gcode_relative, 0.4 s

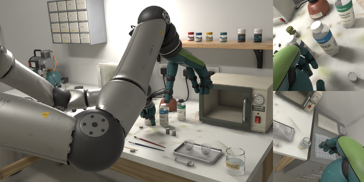R 620 0 321, 0 0 -100, 90 45 0, 96, tips 15 -12 123, 21 106 124, 4 106 125, -13 107 122, -28 104 102. L 636 495 40, 13 -1 -99, -19 -98 -1, 14, tips 17 -27 106, 17 -68 108, 6 -43 75, -10 -40 66, -22 -39 59. Camera 385 -725 548, 14 95 -27, 98 -16 -6

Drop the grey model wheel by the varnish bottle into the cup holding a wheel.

T2 G91 G1 X-28.4 Y37.1 Z51.2 A-0.1 B0.2 C12.1 S13.6
